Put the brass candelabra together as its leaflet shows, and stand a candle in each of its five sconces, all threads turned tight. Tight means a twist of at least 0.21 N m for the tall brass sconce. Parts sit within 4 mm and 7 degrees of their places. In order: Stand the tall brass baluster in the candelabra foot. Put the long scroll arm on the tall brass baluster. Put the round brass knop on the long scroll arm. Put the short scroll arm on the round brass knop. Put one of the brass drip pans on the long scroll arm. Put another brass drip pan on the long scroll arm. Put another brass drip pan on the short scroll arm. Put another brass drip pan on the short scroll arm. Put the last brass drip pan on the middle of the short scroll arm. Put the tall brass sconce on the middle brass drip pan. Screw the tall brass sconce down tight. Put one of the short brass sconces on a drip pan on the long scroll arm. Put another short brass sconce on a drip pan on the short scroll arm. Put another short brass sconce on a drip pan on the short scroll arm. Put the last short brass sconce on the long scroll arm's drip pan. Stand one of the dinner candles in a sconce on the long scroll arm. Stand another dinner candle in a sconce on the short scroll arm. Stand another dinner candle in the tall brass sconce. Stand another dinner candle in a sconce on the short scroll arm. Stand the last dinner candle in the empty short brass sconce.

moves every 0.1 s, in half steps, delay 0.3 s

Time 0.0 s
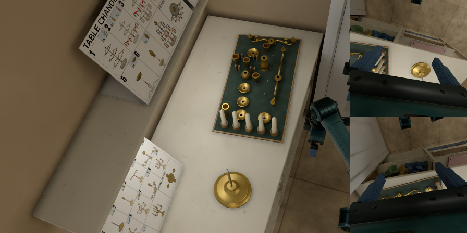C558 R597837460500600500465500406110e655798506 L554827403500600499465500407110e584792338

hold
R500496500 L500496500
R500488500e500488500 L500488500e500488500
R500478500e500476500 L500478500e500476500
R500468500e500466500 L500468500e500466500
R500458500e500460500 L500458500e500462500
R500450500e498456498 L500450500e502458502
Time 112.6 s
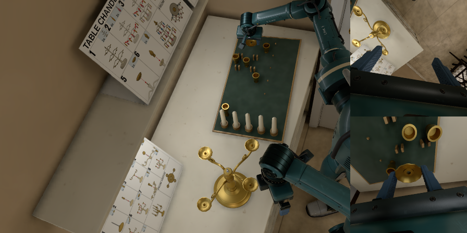C558 R510872559505597525403499524053e574791522 L512763339501600500522499403110e573728301

R476430396500474500500
R474440390498472498500
R471450385498472498500
R471458381498472500500
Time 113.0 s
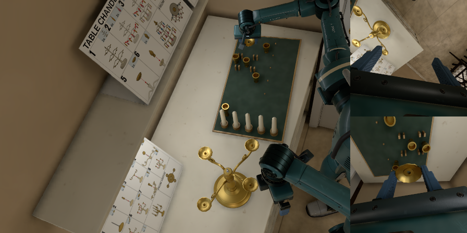C558 R507854544502596526401499511053e580789522 L512763339501600500522499403110e573728301

R472466377498470500500
R473472375498470500500
R471476375498470498500
R471482375498470498500
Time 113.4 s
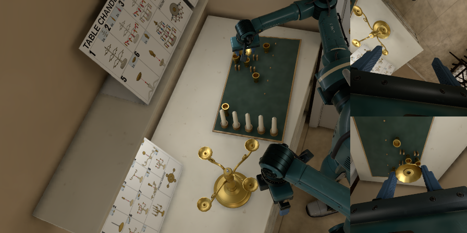C558 R501839516496596526401499488053e576789522 L512763339501600500522499403110e573728301

R471488375498470500500
R471490375500470500500
R471492375500468500500e398506461 Le500500500
R471496375498468500500
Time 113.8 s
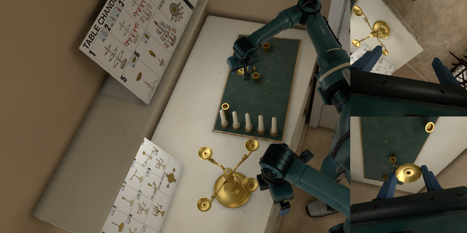C558 R496834492491596525405500469053e560791520 L512763339501600500522499403110e573728301

R471498375498470500500
R473504375500470500500
R473508375500470502500e408498424
R473510375498470500500e418488418
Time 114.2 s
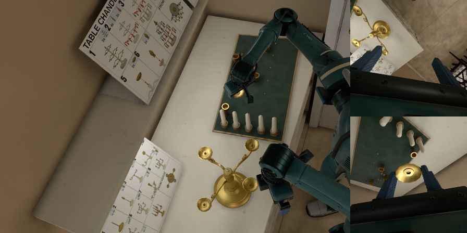C558 R489832461485597521416500445053e538793511 L512763339501600500522499403110e573728301

R472510377498470500500e429476414 Le500498498
R472512377500470502500e438476412
R472516377500470502500e444488403
R472518379498470500500
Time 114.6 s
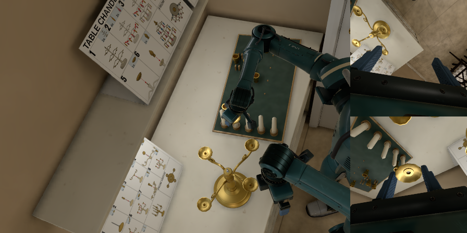C558 R483834433481597518431500428053e517793494 L512763339501600500522499403110e573728301

R475520392498472500500
R479520411498478502500
R485520437498484502500
R490516461500490500500
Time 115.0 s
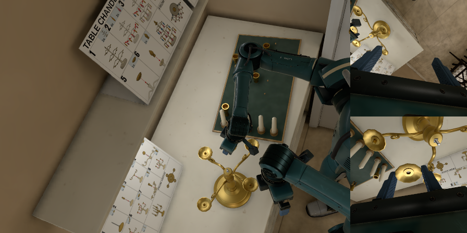C558 R478837406478597513449500414053e504790472 L512763339501600500522499403110e573729301

R494510482
hold
R500500500
hold
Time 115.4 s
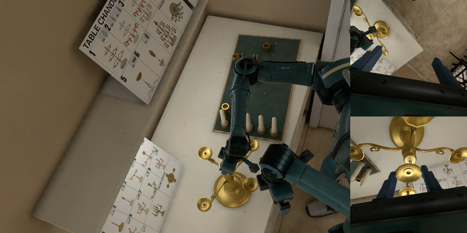C558 R475841391476597510461500408053e501792460 L512763339501600500522499403110e573729301

R500500500500498500500
R500504500
R500508502498500502500
R500510502
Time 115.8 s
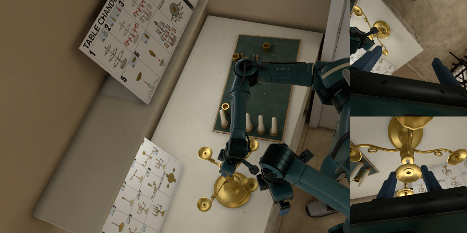C558 R474842390476597510461500408053e500792459 L512763339501600500522499403110e573729301

R500510500
R500510500
R500510500
R500510500
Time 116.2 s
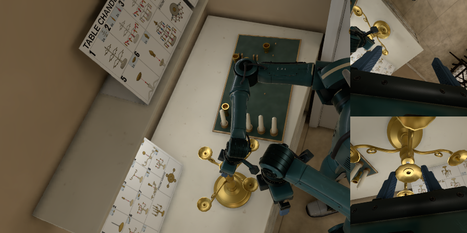C558 R474843390476597509462498408053e501793460 L512763339501600500522500403110e573729301

R500510500
R500510500
R500510500
R500510500
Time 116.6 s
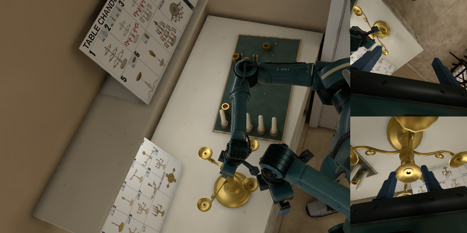C558 R474846390476597509462498408053e501794460 L512763339501600500522500403110e573729301

R500510500
R500510500
R500510500
hold
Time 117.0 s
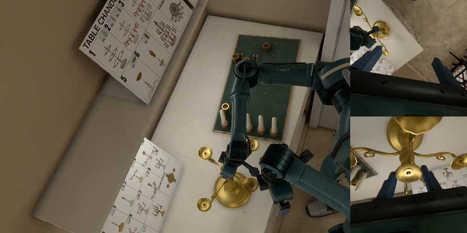C558 R474848390476597509462499408053e501795460 L512763339501600500522500403110e573729301

hold
hold
R500500500500500500513
hold
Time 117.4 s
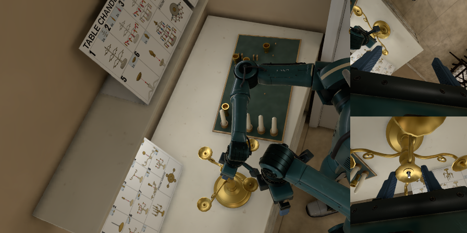C558 R474850390476597509462498408053e501796460 L512763339501600500522500403110e573729301

hold
hold
R504488499
R509470496
R509456506500502498500
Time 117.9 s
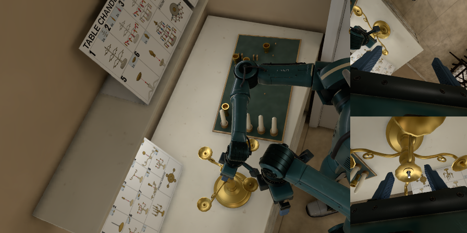C558 R474850390476597509462498408066e501796460 L512763339501600500522500403110e573729301

R506452526500508498500
R503460558499516496481
R502474591497524493500
R500488611495530493500
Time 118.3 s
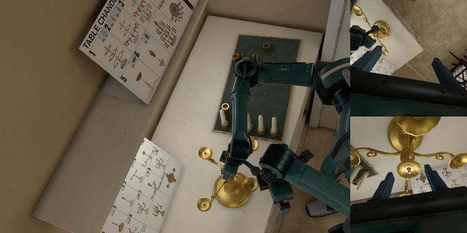C558 R476844390476597509461499408066e501793460 L512763339501600500522500403110e573729301

R500500617494530492500
R500510617494530490500
R498516616496532491500
R498522616495532493500
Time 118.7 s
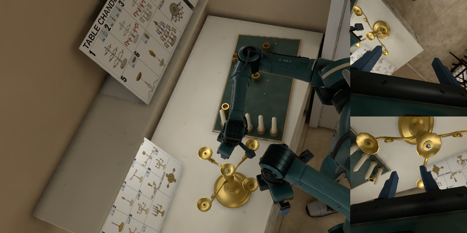C558 R476838408481598510446499416047e506791475 L512763339501600500522500403110e573729301

R499528615494530492500
R499534613493528494500
R498542608493528494500
R497548606493528494500e559502546
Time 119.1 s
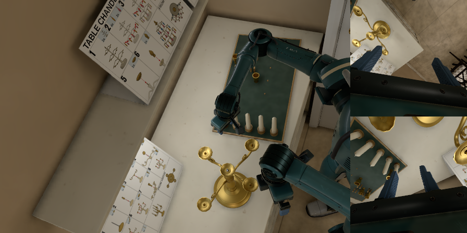C558 R475840431489599509430499429047e518794495 L512763339501600500522500403110e573729301

R498554602495528497500
R497564594495526497500
R497576585495524497500
R497578567494518499500
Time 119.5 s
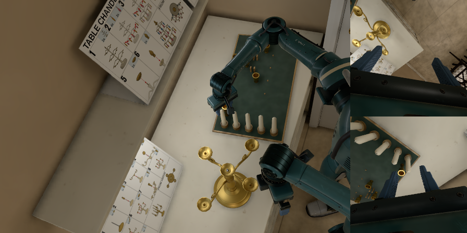C558 R475848456495600505416499446047e532796507 L512763339501600500522500403110e573729301

R500576547496512499500
R500564527
R499548512500502500500
R500530502
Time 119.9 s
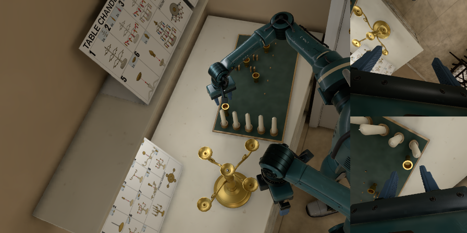C558 R474866477499600501407499464047e540798512 L512763339501600500522500403110e573728301

R500512500
hold
hold
hold
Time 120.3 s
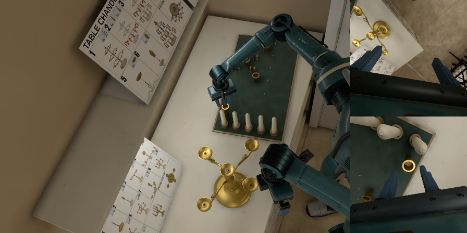C558 R474876481500600500406500467047e539800512 L512763339501600500522500403110e573728301

R500520500500502500500
R500540500
R498544498
R500536500
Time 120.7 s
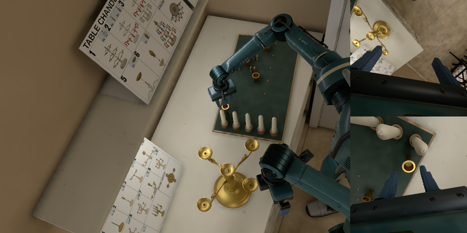C558 R474877481500600500406500467047e539800512 L512763339501600500522500403110e573728301

R500526500
R500520500
R500514500
R500512500
